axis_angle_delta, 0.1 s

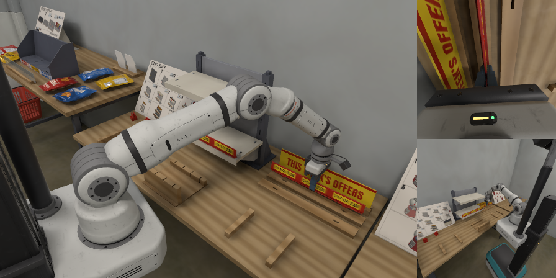R 756 -91 61, 0 0 -100, -97 -25 0, 3. Base. Camera -27 -592 810, 46 71 -54, 84 -54 0

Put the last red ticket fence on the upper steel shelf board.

position: -2.7 0.5 5.0; rotation: 0.00 0.00 1.00 3.4; gripper: 0.0
base: 0.0 0.0 0.0
